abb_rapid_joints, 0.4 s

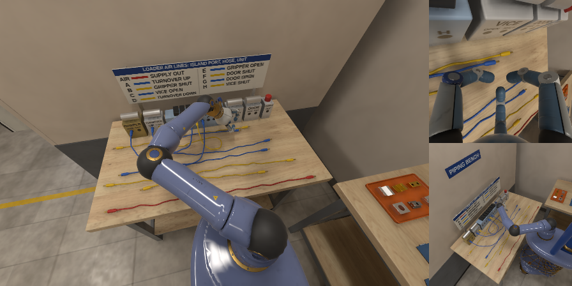R joints -55 79 -85 98 55 50 97, 597 -91 94, 21 -61 -77, -67 -66 34, 24, tips 0 -20 133, 17 10 132, -17 10 133. Torso joints 542. Base. Head -12 52. Camera 14 136 710, 60 -13 -79, -21 -98 0
MoveAbsJ [-54.7,78.6,-85.0,97.6,55.3,50.1,97.3], vmax, fine, tool0;
g_MoveTo 24.2;
Set_thumb [0.0,-20.1,132.6];
Set_index [17.2,9.9,132.4];
Set_middle [-17.4,10.3,132.9];
Set_torso [542.4];
Set_base [0.0,0.0,0.0];
Set_head [-12.0,52.0];

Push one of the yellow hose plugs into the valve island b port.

MoveAbsJ [-42.9,78.4,-81.7,91.9,57.2,55.0,101.4], vmax, fine, tool0;
g_MoveTo 24.3;
Set_thumb [0.0,-20.4,132.9];
Set_index [16.9,9.9,132.5];
Set_middle [-18.1,11.0,132.8];
Set_base [0.1,0.0,0.0];
